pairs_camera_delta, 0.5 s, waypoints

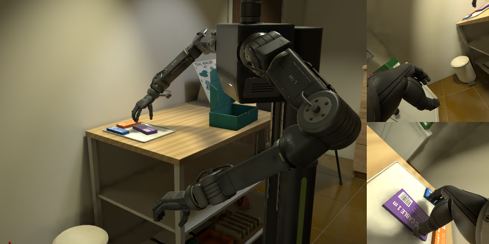R -191 -16 1802, -9 91 40, -80 17 -57, 70, tips 13 -1 106, 17 82 106, 3 82 105, -11 82 102, -23 79 90. L -31 260 999, -18 84 51, 88 37 -29, 44, tips 13 -11 105, 18 -68 105, 3 -68 106, -10 -68 102, -23 -69 92. Base. Camera 1339, -1 -96 -27

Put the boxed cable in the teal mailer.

R: position x=+1 y=+44 z=+12 rotation rx=+0.0 ry=-0.4 rz=-0.2 grip=-21 thumb thumb_x=+1 thumb_y=+19 thumb_z=+0 index index_x=+0 index_y=-11 index_z=+1 middle middle_x=+0 middle_y=-7 middle_z=+0 ring ring_x=+0 ring_y=-1 ring_z=+0 little little_x=-1 little_y=+2 little_z=-1 | L: position x=+0 y=+0 z=+0 grip=+1 thumb thumb_x=+0 thumb_y=+0 thumb_z=+0 index index_x=+0 index_y=+0 index_z=+0 middle middle_x=+0 middle_y=+0 middle_z=+0 ring ring_x=+0 ring_y=+0 ring_z=+0 little little_x=+0 little_y=+0 little_z=+0 | base forward=+0 left=+0 turn_left=+0.0
